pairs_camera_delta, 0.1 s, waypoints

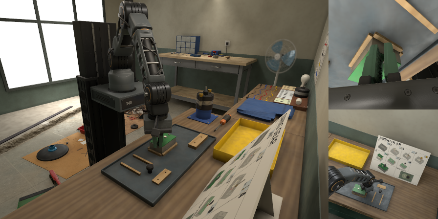R -26 121 701, -2 93 37, -99 4 -16, 8. Base. Camera 432, 2 -93 -37

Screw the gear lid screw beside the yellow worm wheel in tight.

position x=-7 y=-1 z=+1 rotation rx=-0.7 ry=+26.9 rz=+10.7 grip=-8 | base forward=+0 left=+0 turn_left=+0.0
